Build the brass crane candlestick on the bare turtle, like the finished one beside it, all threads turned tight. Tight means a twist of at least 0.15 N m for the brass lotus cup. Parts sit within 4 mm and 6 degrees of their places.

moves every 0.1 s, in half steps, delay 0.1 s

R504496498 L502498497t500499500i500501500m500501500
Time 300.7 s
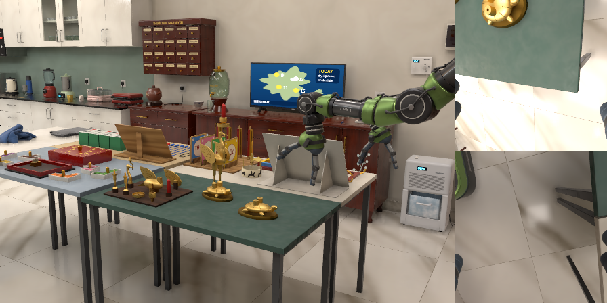C512 R656611710500600500423500564126t500425646i512574647m488574647e702525665 L560598634463588531567548444127t500575645i512426647m488426647e635535571

L503498488502496501500t500491500i500509500m500509500
L506500470503488499500t500488500i500512500m500512500
R503496495 L508504442506476499500t500489500i500511500m500511500
L512508416508466498500t500489500i500511500m500511500
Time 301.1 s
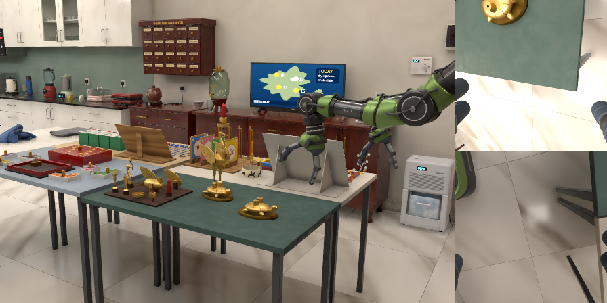C512 R656611710500600500423500564126t500425646i512574647m488574647e702524665 L561598630462588530570548448109t500564646i512438647m488438647e637538568

L513510397511458498500t500489500i500511500m500511500
L515510386511454498500t500489500i500511500m500511500
L517508383511452498500t500489500i500511500m500511500
R504498498 L517508383511450498500t500489500i500511500m500511500
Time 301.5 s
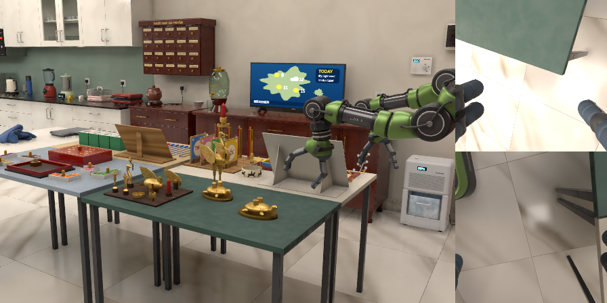C512 R656610710500600500423500564126t500425646i512574647m488574647e702525665 L562600610455586524582550474080t500549646i512452647m488452647e645547556

L518508382512450496500t500495500i500505500m500505500
L518508382512450496500t500493500i500506500m500506500
L518506379512452496500t500497500
L518506379509452497500t500499500i500501500m500501500
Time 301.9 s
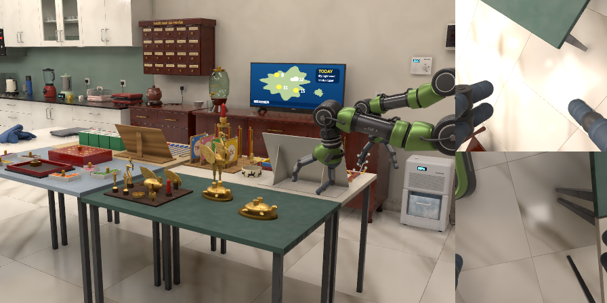C512 R656611710500600500423500564126t500425646i512574647m488574647e701524665 L564601593452586518587549498067t500542646i512459647m488459647e653554545

L518504379509452497500t500489498i500509499m500509499
L519502380509450494500t500499500i500501500m500501500
L521502378509450494500t500491499i500507499m500507499
L521502378509450494500t500503500i500498500m500498500
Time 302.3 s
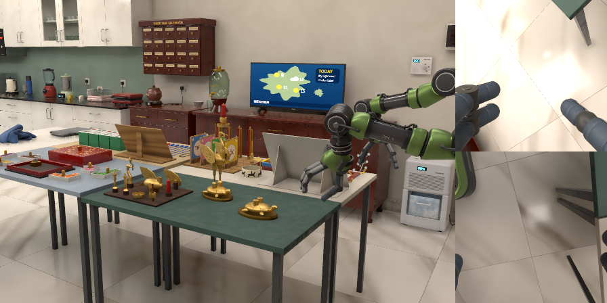C512 R656611710500600500423500564126t500425646i512574647m488574647e701524665 L567602572451587508585546525058t500537645i512463647m488463647e661557537

L521502378511452495500t500503500
L521500378511452495500
L521500378509452494500
L522500377509450494500
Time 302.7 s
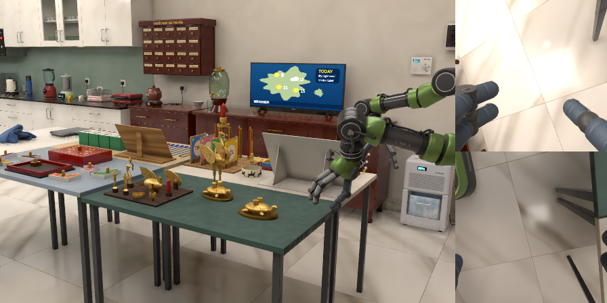C512 R656610710500600500423500564126t500425646i512574647m488574647e701524665 L570603549453588499574540554062t500540645i512461646m488461646e668559532

L522500377509450494500
L522498377509450494500
L521498378509452494500
L521498378509452494500
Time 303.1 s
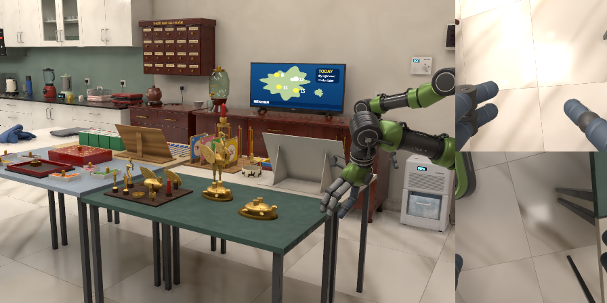C512 R656610710500600500423500564126t500425646i512574647m488574647e701524666 L572603531457590492560535572062t500540645i512461646m488461646e671559529

L522500379509452494500
L523498378509450494500
L523498378509450494500
L522498377509450494500
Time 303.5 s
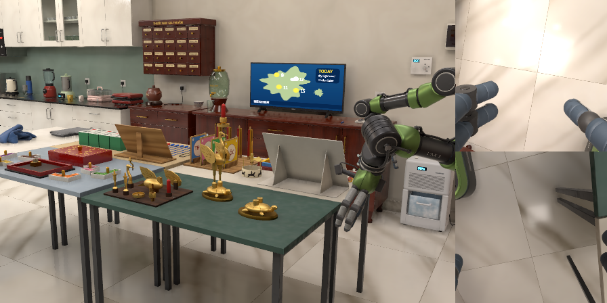C512 R656610710500600500423500564126t500425646i512574647m488574647e701524666 L576603511463592486538528588062t500540645i512461646m488461646e672559526

L522498377509452494500
L522498377509452494500
L523496378509452494500
L523496378509450494500
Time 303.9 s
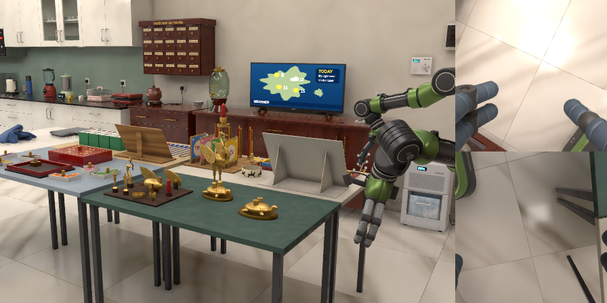C512 R656610710500600500423500564126t500425646i512574647m488574647e701524666 L579603488472594482510521597062t500540645i512461646m488461646e669558522

L524496381509452494500
L523498385509452494500
L519496402506460495500
L516496424505468496500
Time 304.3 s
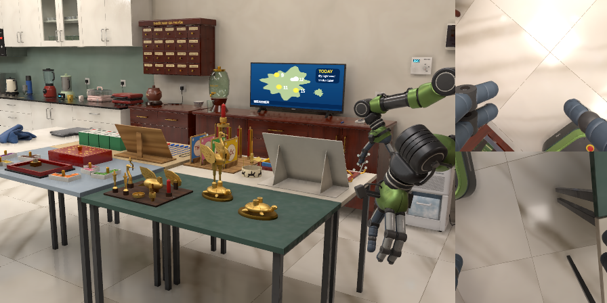C512 R656610710500600500423500564126t500425646i512574647m488574647e701524666 L582602469480596481485516598062t500540645i512461646m488461646e665557515

L511496452
L507498476500490500500
hold
hold
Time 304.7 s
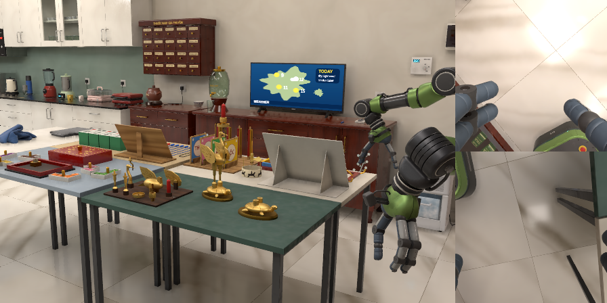C512 R656610710500600500423500564126t500425646i512574647m488574647e701524666 L583602465482596481479516596062t500540645i512461646m488461646e663556512

hold
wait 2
L504496501
hold
hold
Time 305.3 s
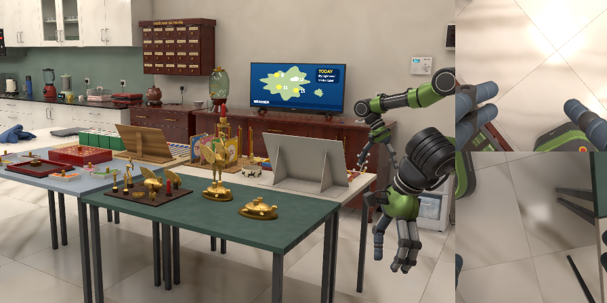C512 R656610710500600500423500564126t500425646i512574647m488574647e701524666 L583602465482596480479516596062t500540645i512461646m488461646e663556513

hold
hold
B500501499
B501504498
B501508495
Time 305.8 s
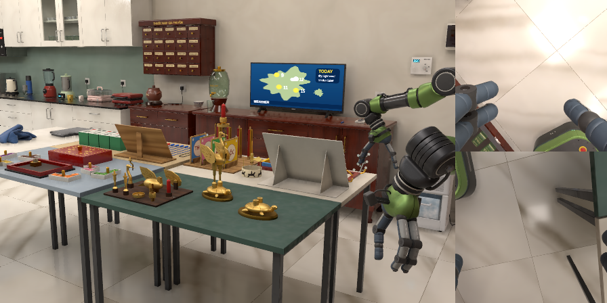C512 R656610710500600500424500564126t500425646i512574647m488574647e701524665 L583602465482596480479516597062t500540645i512461646m488461646e663556513

B502513492
B503517489
B504521487
B505524485
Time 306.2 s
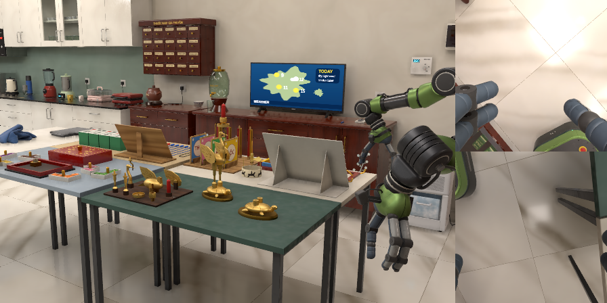C512 R656610708500600500425500566126t500425646i512574647m488574647e699524662 L577602465481596481481516597062t500540645i512461646m488461646e657556510

B506528483
B506532480
B507536477
B508540475
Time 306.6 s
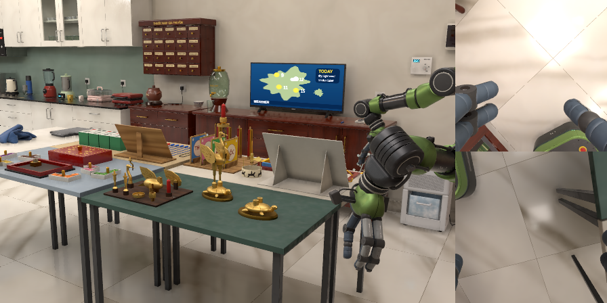C512 R654611704500600500429500571126t500425646i512574647m488574647e695524656 L560602466480596482487516598062t500540645i512461646m488461646e644556507

L501500498 B509543473
B509546471
B509549469
B510553467
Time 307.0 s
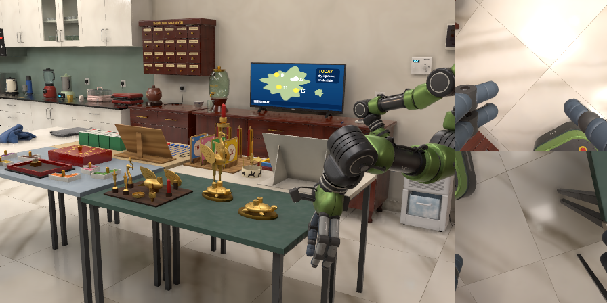C512 R650610698500600500435500576126t500425646i512574647m488574647e687524647 L537602469479596484496516599062t500540645i512461646m488461646e624556503

B511555465
B512558464
B513560463
B513562461
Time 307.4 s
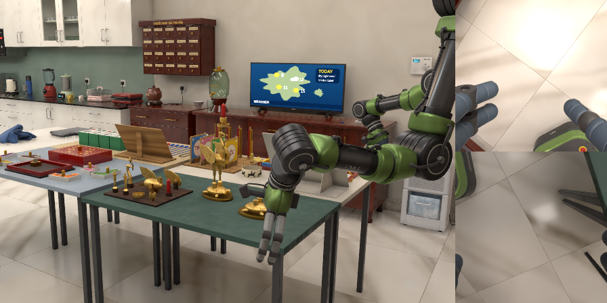C512 R646610691500600500444500583126t500425646i512574647m488574647e677524637 L510602475477596486506516599062t500540645i512461646m488461646e600556500

B514564459
B514566458
B514567458
B514568457
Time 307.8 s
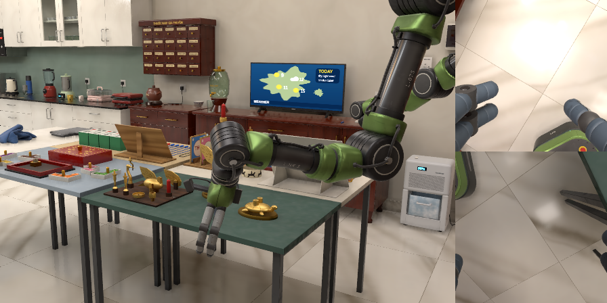C512 R641610685500600500453500588126t500425646i512574647m488574647e665524626 L483602485476596488516516597062t500540645i512461646m488461646e571556500

B515569456
B515570456
B515571456
B515571455
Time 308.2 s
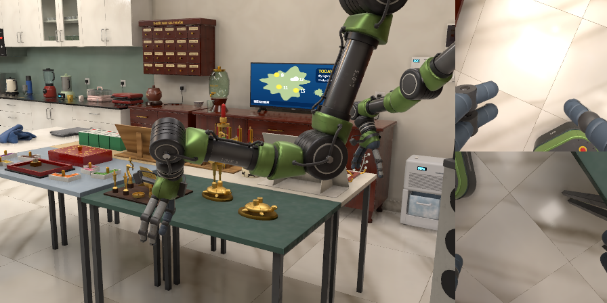C512 R633610678500600500466500594126t500425646i512574647m488574647e650524617 L448602502475596492530516594062t500540645i512461646m488461646e541556503

B515571455
B515571456
B515570456
B515569456
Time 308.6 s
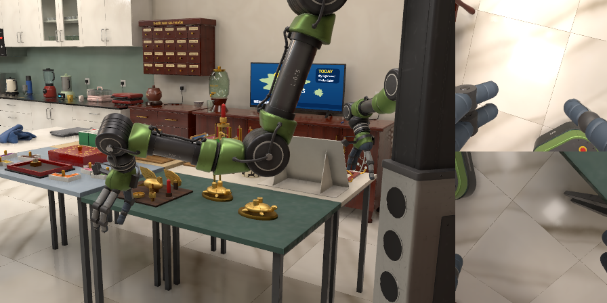C512 R626610673500600500476500597126t500425646i512574647m488574647e634524610 L422602519474596495540516590062t500540645i512461646m488461646e511556511

B515568456
B515568457
B514566458
B513565460
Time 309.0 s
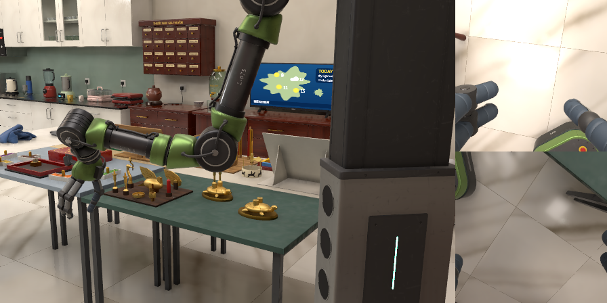C512 R617610668500600500490500600126t500425646i512574647m488574647e618524604 L393602544474596498553516584062t500540645i512461646m488461646e484556522

B513562461
B513560462
B512558463
B511556465
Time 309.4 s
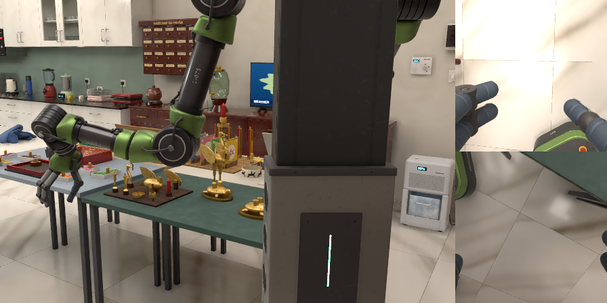C512 R610610665500600500500500600126t500425646i512574647m488574647e603524602 L375602563474596501560516578062t500540645i512461646m488461646e461556534

B510553467
B510550469
B509547471
B509544472
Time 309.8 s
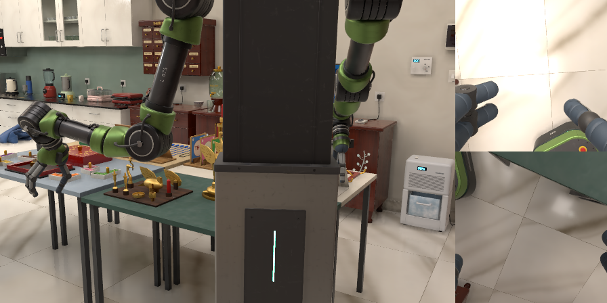C512 R602610663500600500511500599126t500425646i512574647m488574647e591524600 L358602586474596504568516571062t500540645i512461646m488461646e443556546

B508540474
B507537477
B506533480
B506529482
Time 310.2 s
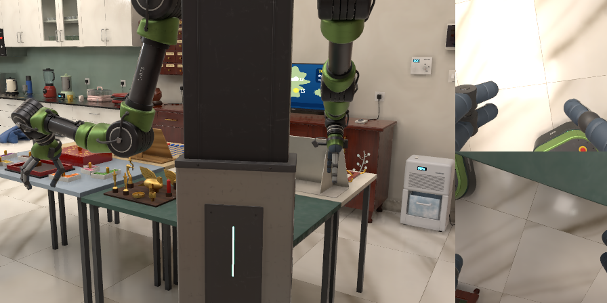C512 R597611662500600500517500599126t500425646i512574647m488574647e581524600 L349602601474596505573516567062t500540645i512461646m488461646e430556557

B505525484
B504521486
B503517489
B503513492
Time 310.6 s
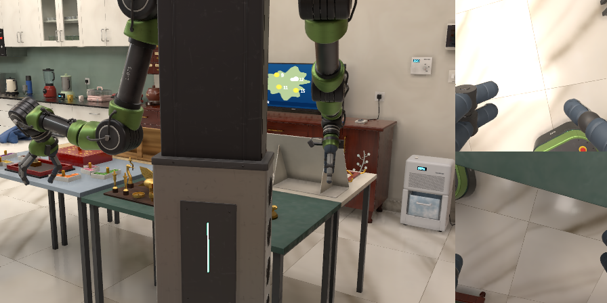C512 R594610661500600500521500598126t500425646i512574647m488574647e576524600 L344602611474596507576516564062t500540645i512461646m488461646e423556563

B502510494
hold
B500503497
B500507493
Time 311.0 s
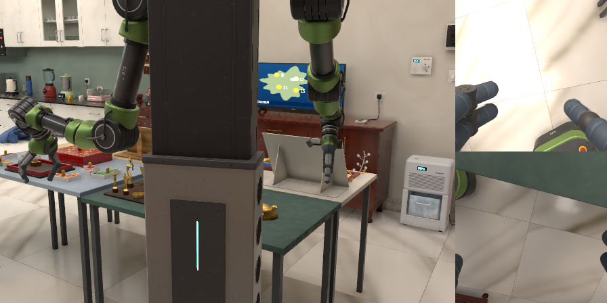C512 R593610661500600500523500597126t500425646i512574647m488574647e574524600 L342602615474596507576516562062t500540645i512461646m488461646e421556565

B500515485
B500523476
B500530468
B501538460
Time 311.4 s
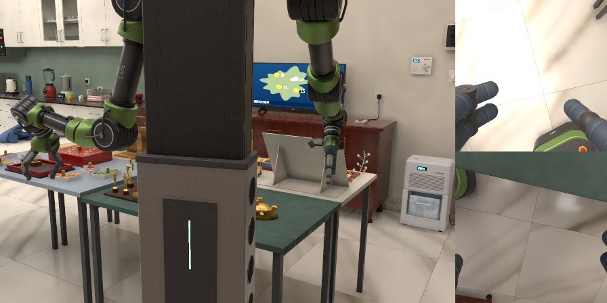C512 R594611657500600500528500596126t500425646i512574647m488574647e571524597 L341601624474596508579516559062t500540645i512461646m488461646e416556572

B502544453
B502550447
B502555441
B503559437
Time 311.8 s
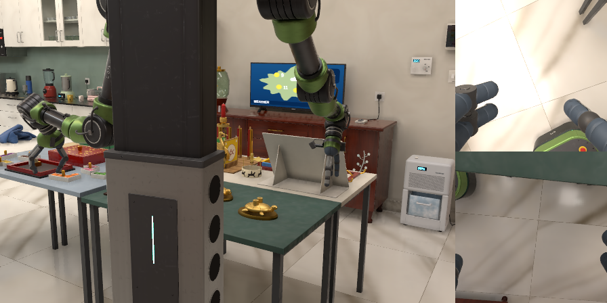C512 R593610646500600500543500590126t500425646i512574647m488574647e562524591 L338602654476596512588516545062t500540645i512461646m488461646e404556589

B504562433
B504564431
B503566429
B503567429
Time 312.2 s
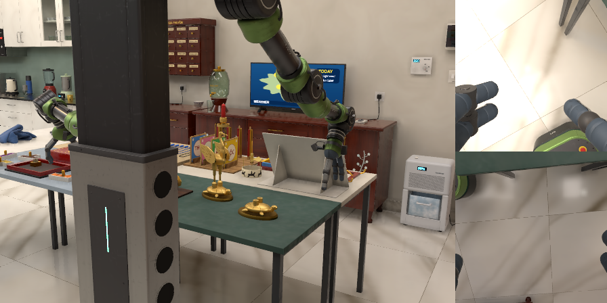C512 R591610634500600500558500582126t500425646i512574647m488574647e549523585 L341602686479596516594516529062t500540645i512461646m488461646e394556614

B504566429
B504564431
B503562434
B503559438
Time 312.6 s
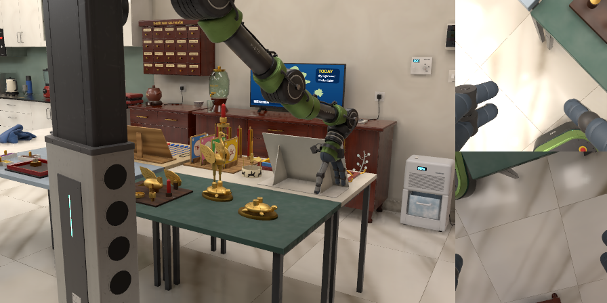C512 R585610620500600500574500567126t500425646i512574647m488574647e535523581 L353602727483596520598516507062t500540645i512461646m488461646e389556640

B503554442
B502549447
B501543454
B501537461
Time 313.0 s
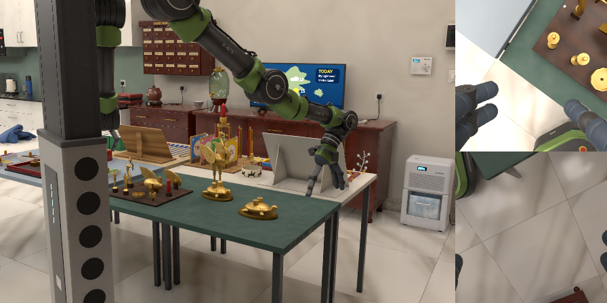C512 R579610611500600500584500554126t500425646i512574647m488574647e524524580 L366602753486596523598516492062t500540645i512461646m488461646e389556661

B501529468
B500522476
B500514485
B500506493
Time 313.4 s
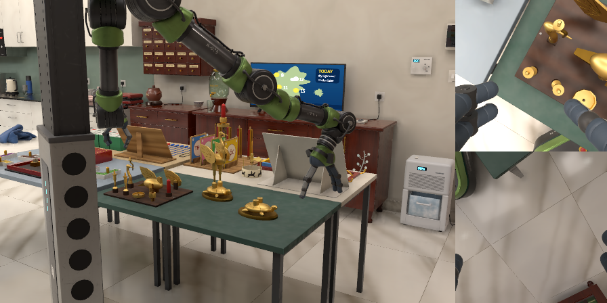C512 R576610607500600500588500548126t500425646i512574647m488574647e518524581 L374602764488596524598516485062t500540645i512461646m488461646e390556671

hold
hold
hold
hold
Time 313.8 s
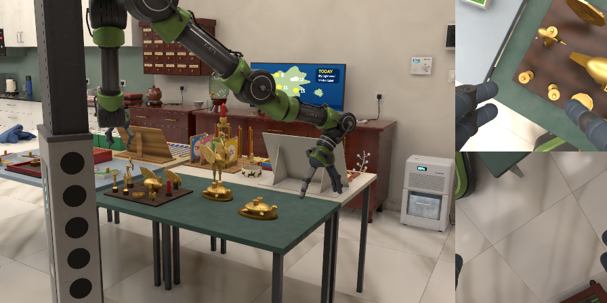C512 R576611606500600500588500548126t500425646i512574647m488574647e518524580 L375602763488596524597516484062t500540645i512461646m488461646e390556671

hold
hold
hold
hold
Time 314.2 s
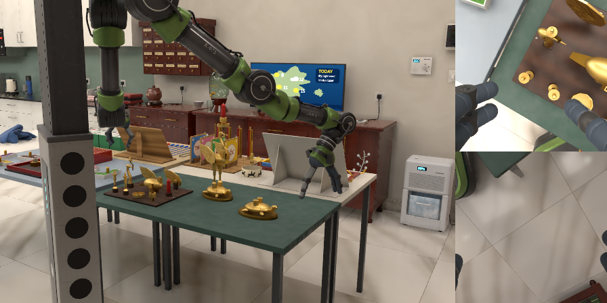C512 R576610607500600500588500548126t500425646i512574647m488574647e518524580 L374602764488596524597516484062t500540645i512461646m488461646e390556672

hold
L506514492496500499500t500495500i500505500m500505500
L512536489488498497500
L521566483480496494500t500495500i500505500m500505500
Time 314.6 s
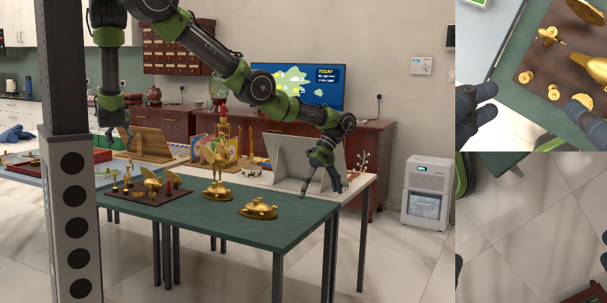C512 R576610606500600500588500548126t500425646i512574647m488574647e518524580 L375604763489597522598515484056t500537645i512464647m488464647e390556672

L526586479474496492500t500499500i500501500m500501500
L531600475472496491500t500493499i500505499m500505499
L529602476474496492500t500498500i500503500m500503500
L522588481480496494500t500494499i500505499m500505499
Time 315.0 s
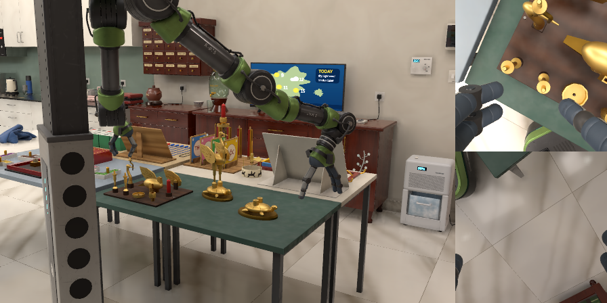C512 R576610606500600500588500548126t500425646i512574647m488574647e518524580 L379618760492599508598509485048t500532645i512468646m488468646e390555676

L513568487t500501501i500500501m500500501
L506538492
L502518494498500499500
Lt500501500
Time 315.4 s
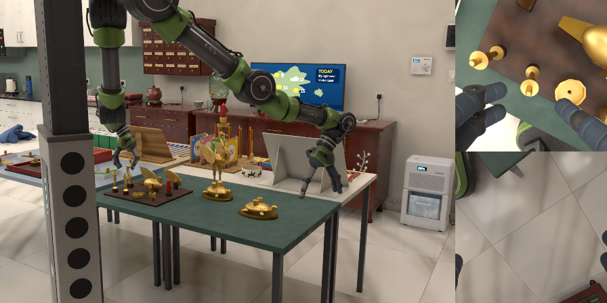C512 R576610607500600500588500548126t500425646i512574647m488574647e518524580 L382629758494600501599506486047t500532646i512469647m488469647e389554678

hold
hold
L498514499t500495500i500505500m500505500
L498532499i500506500m500506500
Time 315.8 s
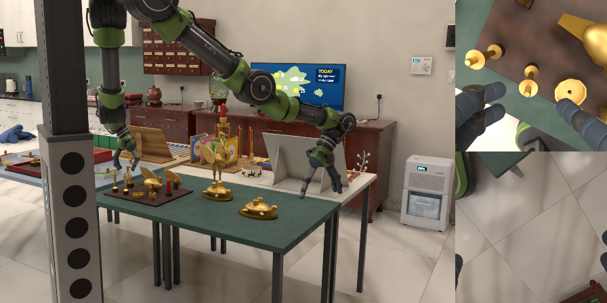C512 R576610606500600500588500548126t500425646i512574647m488574647e518524580 L382630758494600501599506485046t500532646i512469647m488469647e389554679

L498548499t500495500i500506500m500506500
L498552499t500494500i500506500m500506500
L498548499t500495500i500506500m500506500
L499540497t500495500i500506500m500506500
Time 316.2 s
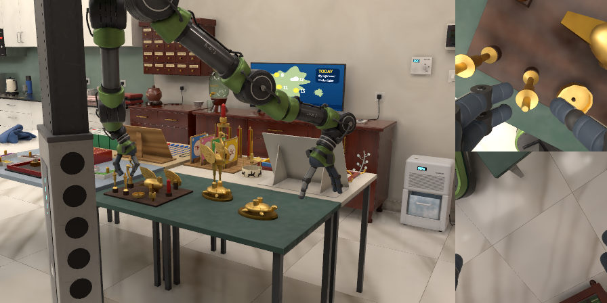C512 R576610606500600500588500548126t500425646i512574647m488574647e518524580 L382638758494600500599506485031t500524646i512477647m488477647e388553682

L499526497t500495500i500506500m500506500
Lt500495500i500506500m500506500
Lt500495500i500506500m500506500
Lt500495500i500506500m500506500
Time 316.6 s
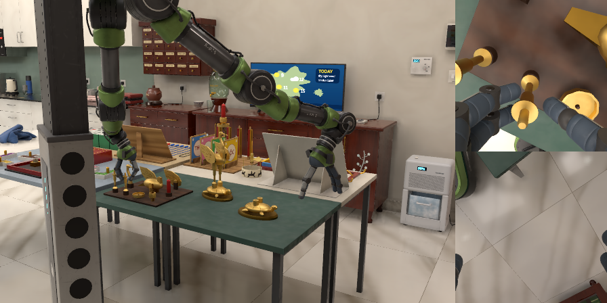C512 R576610606500600500588500548126t500425646i512574647m488574647e518524580 L382642758494600501599506485018t500519646i512484647m488484647e388552683

Lt500495500i500506500m500506500
Lt500495500i500506500m500506500
Lt500494500i500506500m500506500
Lt500494500i500506500m500506500
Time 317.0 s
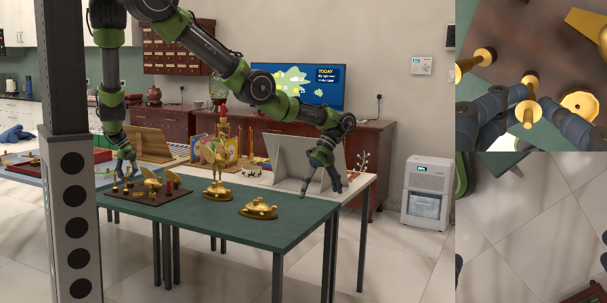C512 R576610606500600500588500548126t500425646i512574647m488574647e518524580 L382642758494600501599506485006t500513646i512490647m488490647e388552683

Lt500498499i500502499m500503499
Lt500495497i500505497m500505497
Lt500491496i500507496m500508496
Lt500490495i500507496m500508496
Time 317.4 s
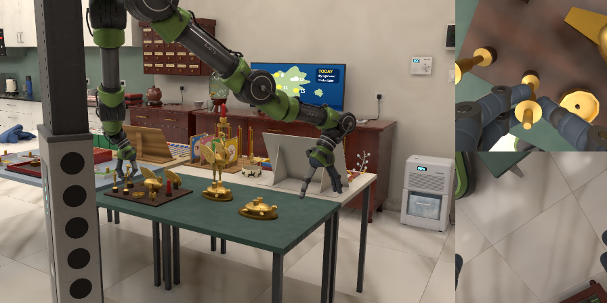C512 R576610606500600500588500548126t500425646i512574647m488574647e518524580 L382642758494600501599506485003t500512645i512492647m488491647e388552683

Li500507497m500508497
Lt500491496
hold
hold
L498480499
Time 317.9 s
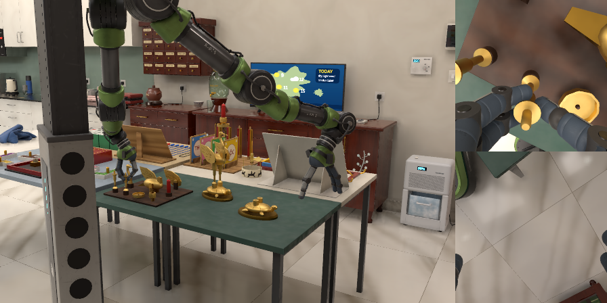C512 R576610606500600500588500548126t500425646i512574647m488574647e518524580 L382642758494600501599506485002t500511645i512492646m488491647e388552683

L501460498
L515438493
L535428485m500509496
L569430474
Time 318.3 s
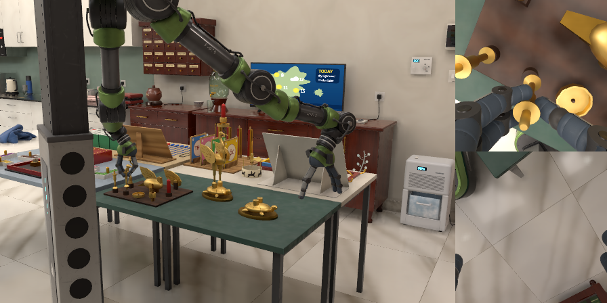C512 R576610607500600500588500548126t500425646i512574647m488574647e518524580 L385632757494600501599506485002t500511645i512492646m488491647e390554679

L600440464
L623454456500502500500
L632466452
L635476452501502498500
